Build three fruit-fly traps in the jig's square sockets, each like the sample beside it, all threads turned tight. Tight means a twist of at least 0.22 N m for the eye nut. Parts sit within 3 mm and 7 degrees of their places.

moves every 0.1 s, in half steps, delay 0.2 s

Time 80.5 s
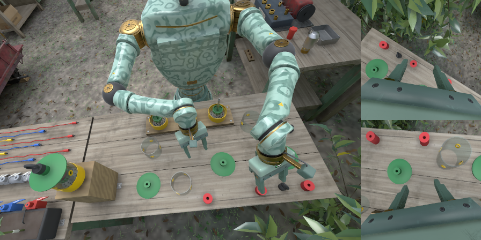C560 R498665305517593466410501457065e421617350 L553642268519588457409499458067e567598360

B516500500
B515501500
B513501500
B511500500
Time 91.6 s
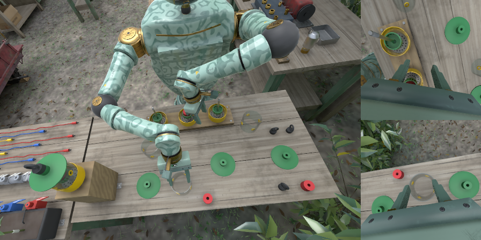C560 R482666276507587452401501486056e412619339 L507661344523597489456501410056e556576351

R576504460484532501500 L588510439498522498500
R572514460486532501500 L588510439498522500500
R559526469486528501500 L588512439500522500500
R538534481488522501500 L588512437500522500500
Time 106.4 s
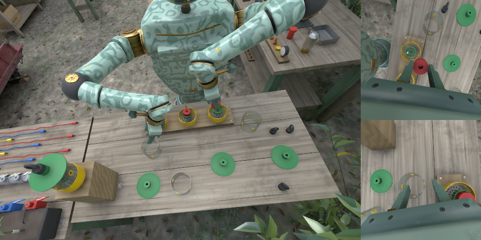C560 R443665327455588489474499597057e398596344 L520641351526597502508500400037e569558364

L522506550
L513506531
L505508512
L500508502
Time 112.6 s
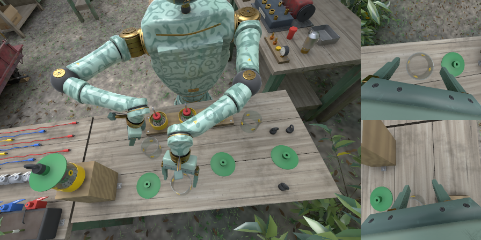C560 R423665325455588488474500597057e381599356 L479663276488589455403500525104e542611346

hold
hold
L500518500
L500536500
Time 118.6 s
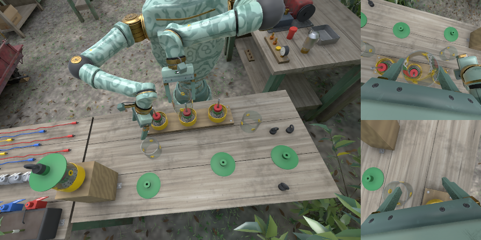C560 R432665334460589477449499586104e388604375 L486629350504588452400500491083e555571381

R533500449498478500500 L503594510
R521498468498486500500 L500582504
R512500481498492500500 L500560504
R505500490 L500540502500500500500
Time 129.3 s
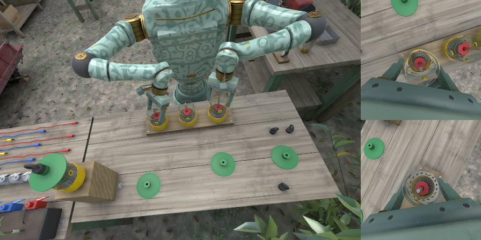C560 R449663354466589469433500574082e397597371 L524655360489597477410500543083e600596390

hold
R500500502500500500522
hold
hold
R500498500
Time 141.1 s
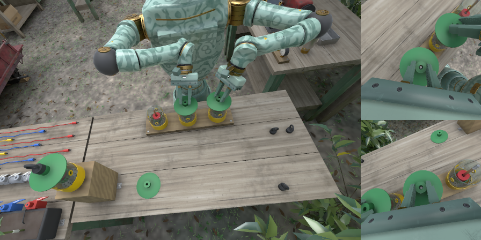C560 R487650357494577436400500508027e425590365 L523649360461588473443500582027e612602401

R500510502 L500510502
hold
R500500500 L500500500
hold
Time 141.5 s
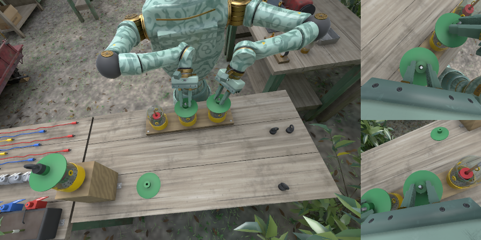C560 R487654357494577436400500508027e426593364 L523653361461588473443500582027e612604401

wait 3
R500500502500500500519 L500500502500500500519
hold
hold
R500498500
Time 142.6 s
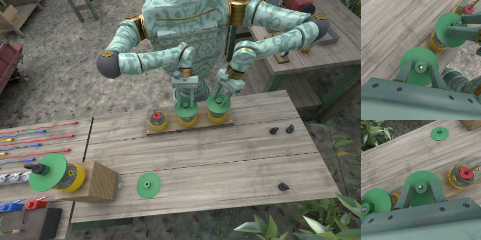C560 R487653357494577436400500508046e425592364 L524652361461588473442500582046e612604401

R461498434504492498500 L519474492504470494500e496464500
R453518420506490501500 L529482486504466494500e498466504
R449530415506490501500 L537490485504464494500
R449534413504488500500 L541500485506464497500
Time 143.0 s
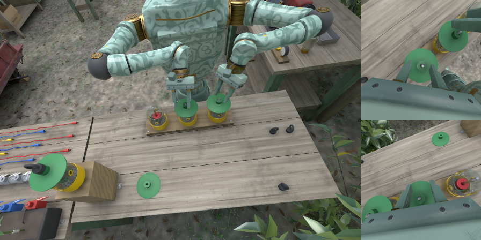C560 R481649346498579439400500503046e409600366 L527646359469590468429500570046e612597401

R447534411504488500500 L542504483506462497500
R449532413506488499500 L542506484506462497500
R449532413506490499500 L541506485506464497482
R449532413504490500500 L541506485506464497500
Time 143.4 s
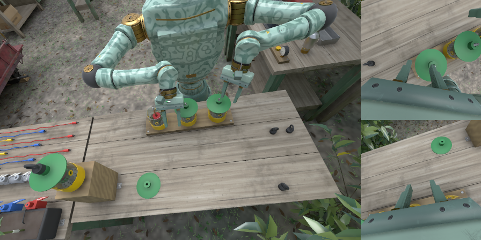C560 R472655330502582443400500496046e398610370 L534646356479592466414499552046e612595403

R451532414504488500500 L541506485506464497500
R451532414504488500500 L541504485506464497500
R449532413506488501500 L541506487508462497500
R451532414506490501500 L539506487508462499500
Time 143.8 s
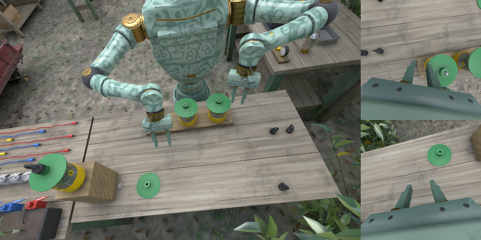C560 R461662311507584447401500488046e393616374 L543647353490593466404499527028e613593404

R453532414504490500500 L539506487506464499500
R451532414504490500500 L539504487506464501500
R457528422504490500500 L539506487506464501500
R467522439504492500500 L539506487508464501500
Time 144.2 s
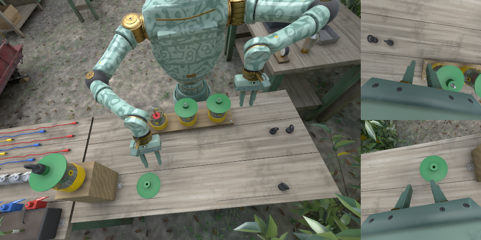C560 R450669293510587451402500480046e395620373 L551648350500595470400499499028e613592404

R480514458502494500500 L539506487508464501500
R488508475 L539504489506464501500e496488500
R495504488 L539504489506464501500
R498502496 L537504489506462503500
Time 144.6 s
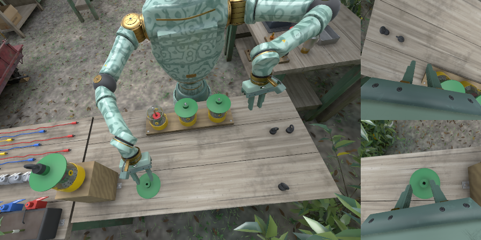C560 R442675279513589455403501474046e404622369 L560650347506597476404499473028e613591404

R502502498 L537506487506462504500
R502500500 L537508487506464503500
L537510489506464503500
L535510489504464504500
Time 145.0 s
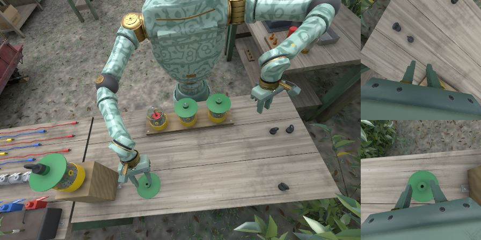C560 R442676277513588455404501474046e406622369 L568651344509598483415499447028e613590405

L535512489504464504500
L535516489506464504500
L533518489504464504500
L529520490503464506500
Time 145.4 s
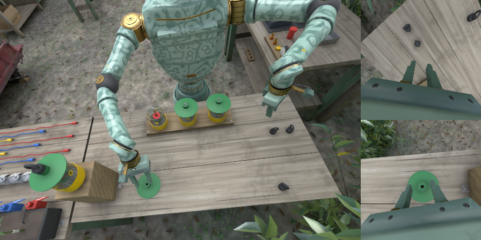C560 R442676277513588455403500474046e406622369 L576654341510599490432499427028e613590404

L527522490503464506500
L527526490503462506500
L523530494501462506500
L519532494501464506500e498508496
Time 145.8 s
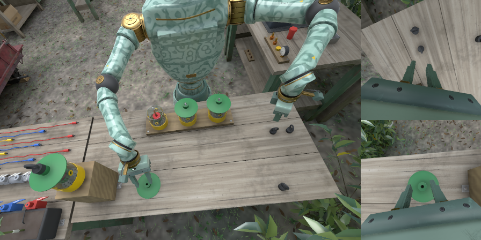C560 R442676277513588455403501474046e406622369 L582658339507600496454499411028e613592403

L514534495501464506500
L510536497501464506500
L506534499499468506500
L502526500500474504500
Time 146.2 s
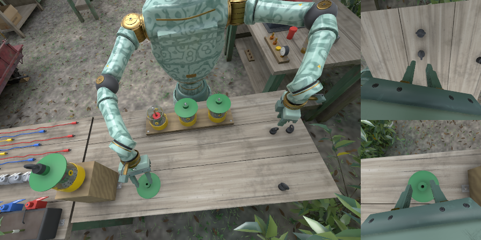C560 R442676277513588455403501474046e406622369 L587666337502600499484500401028e612596402

L502518500500482502500
L500510500500490502500
L500506502
L500504502
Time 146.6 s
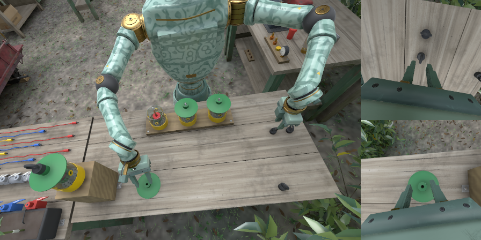C560 R442676277513588455403501474046e406622369 L587671336500600500500500400028e612598402

hold
hold
hold
R500516502 L500518502
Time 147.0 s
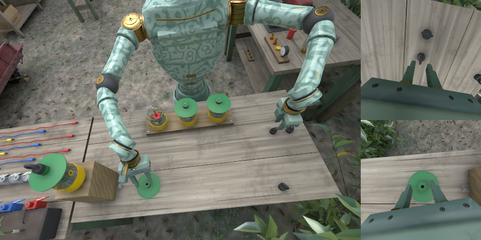C560 R442676277513588455403501474046e406622369 L587672336499600500502500400028e612598402

R500532502 L500538502
R500540500 L500548500
R500536500 L500544500
R500526502 L500532502
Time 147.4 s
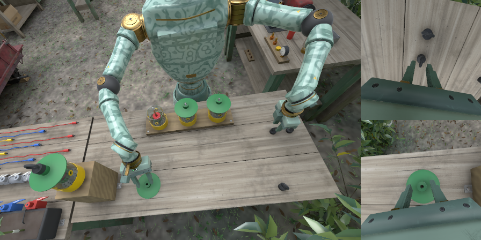C560 R442681277513588455403501474046e407625369 L587679336499600500502500400028e612602400

R498518502 L500520502498500500500
R500510502 L500510500
L500504500
R500502502
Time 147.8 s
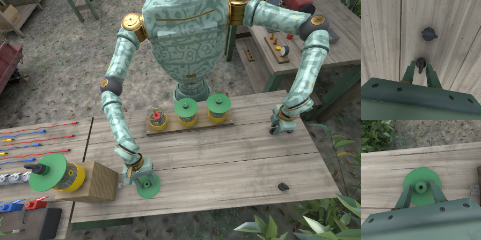C560 R442686277513588455403501474046e408627369 L587684336499600500502500400028e611604400

R500500500
hold
R500498500500500500478 L500498502500500500478
hold
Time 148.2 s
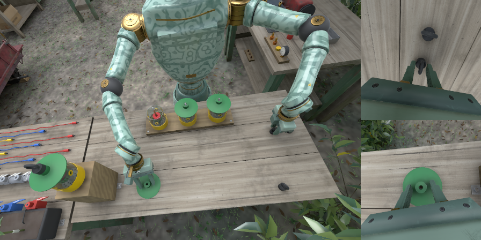C560 R442686277513588455403501474046e408627369 L587685336499600499502499400028e611604400

hold
R500498502
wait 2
R500494502500498500500 L500496500
R500478502500496500500 L498478502500498500500e500482502
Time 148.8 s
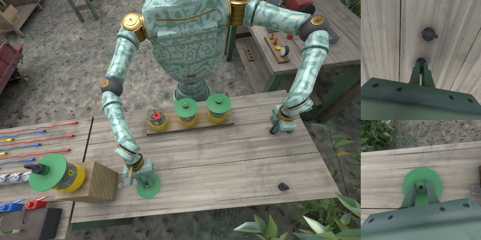C560 R442686277513588455403501474026e408627369 L587684336499600499502499400007e611604400

R499458506500492500500 L494458503500492500500
R500440522500484500500 L479442508500482500500
R500434542500474500500 L461438515500474500500
R501436562500468500500e425474528 L440440519500470500500
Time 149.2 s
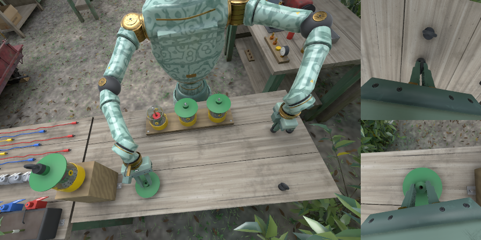C560 R442681278515588456405500469026e407625369 L586679337499600499506499400007e611601400

R499442578500466498500e421474535 L430448522500468500500
R499446586500466498500 L426454524500468500500
R501446584502464500500 L426454526502468500500
R501446586502464500500 L426454526502468502500
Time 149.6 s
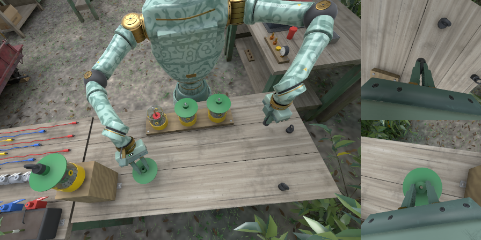C560 R442668292524588459414500449026e392620375 L574667341500600499528499404007e610593401

R501446586502464498500 L426454524500468502500e469452487
R501446586502464498500 L424454524500468500500
R499446586502464500500 L424454526500468500500
R499446586500464500500 L426456526502468502500
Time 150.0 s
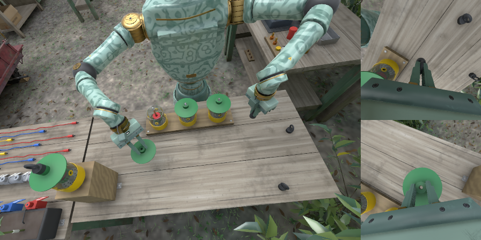C560 R442656310534588467430500429026e379616383 L558658346500600499550500413007e605584398

R501446582500466500500 L428456524502468502500
R500454572502470500500 L426454524500468500500
R499466554502478500500 L426456524500470500500
R499478536502484498500 L436462521500474500500
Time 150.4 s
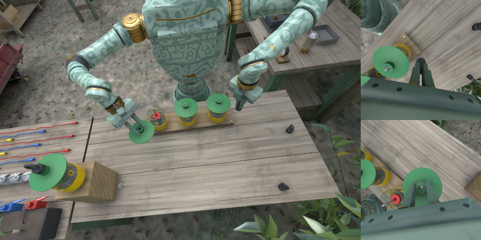C560 R442645327541588476449499414026e371612392 L542648351499600500569500427007e597574395

R500488522502490498500 L452470516500480502500
R501496510 L469480509500486502500e482490496
R502500504 L481490506502492500500e493504493
L492498503
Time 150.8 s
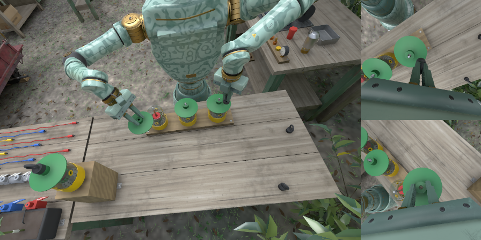C560 R441642334543588481458500409026e368610395 L530641355500600500581500441007e587565394

R500500500
L500500502500500502500
hold
hold
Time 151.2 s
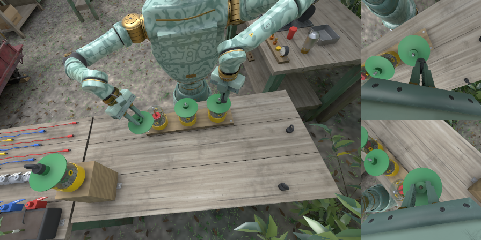C560 R441642334543588481458501409026e368611395 L528640356500600500582500443007e586566393

hold
R510500523e493492509 L486504523
R522502548 L474508542
R529502565 L479508534
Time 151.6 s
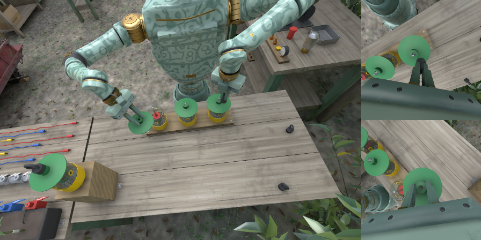C560 R442642334543588481458501409026e368611395 L528641356499600500582501443007e586566393

R532504567 L491508515
R534504567 L498510502500500500500
R531504563 L500510500
R518504542 L500510502
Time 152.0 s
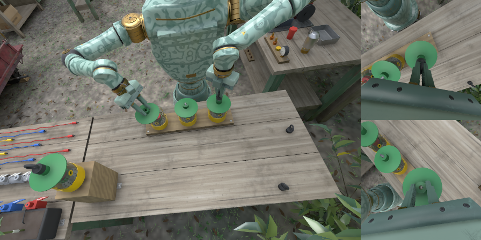C560 R448643347543588480458500409026e366610398 L524643362499600500582501443007e585565393

R507506517 L500510502
R502508502
R500510500 L500502500
R500512502
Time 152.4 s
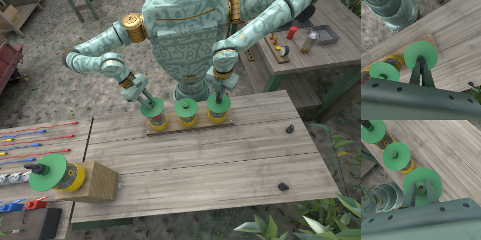C560 R451644354543588481458501409026e365610400 L524645362499600500582501443007e584566392

R500516502
R500520500
R500524500
R500526500
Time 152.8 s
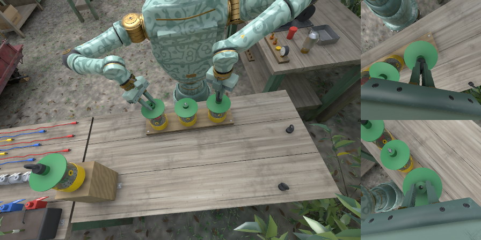C560 R451647354543588481458501409026e365611400 L524645362499600500582501443007e584566392

R500528502
R500522500
R500512500
hold
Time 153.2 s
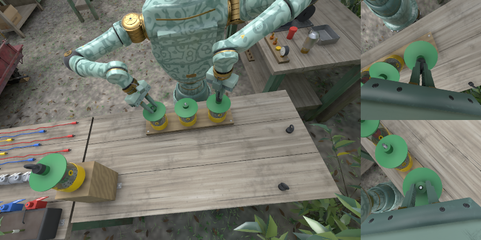C560 R451654354543588481458501409026e365613401 L524645362499600500582501443007e584566392

hold
R500500500500500500520
hold
hold
hold
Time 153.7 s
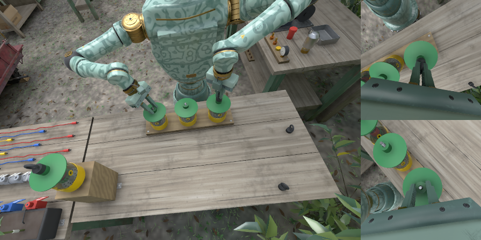C560 R451654354543588481458501409026e365614401 L524645362499600500582501443007e584566392

R500490502 L500502500500522500500
R500476502 L500502500500564500500
R502464500 L500502500500596500500
R502462500 L500502502500606500500
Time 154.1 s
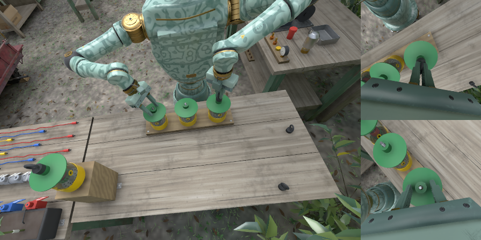C560 R451654354543588481458501409046e365613401 L524645362500600500579500438007e585566392

R500464500 L500502502500606500500
R500470502 L500502502500608500500
R500480502 L500502502500608500500
L500502502500608500500
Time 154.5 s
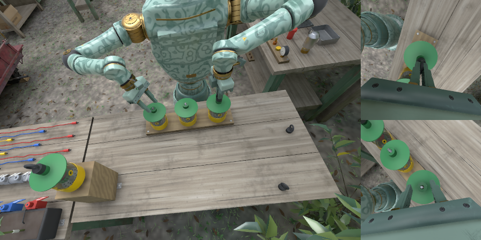C560 R451646354543588481458501409046e365611400 L524645361500600500518500402007e589575389

R500498500 L500502502500608500500
L498502502502608500500
L498502502502608500500
L500502502500608502500
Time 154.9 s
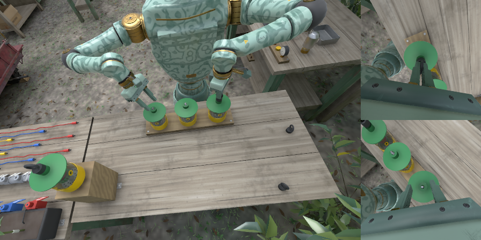C560 R451644354543588481458501409046e365610399 L524645361500600500443500418007e591584387

L500502502500606502500
L500502502502608502500
L498502502502608500500
L498502502500608500500
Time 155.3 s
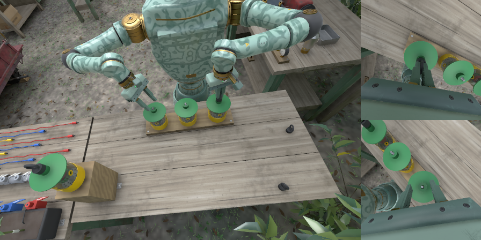C560 R451644354543588481458501409046e365610399 L524645361500600499402500481007e592592385

L500502504500608502500
L500502502502606502500
L500502502502608500500
L498502502500608500500
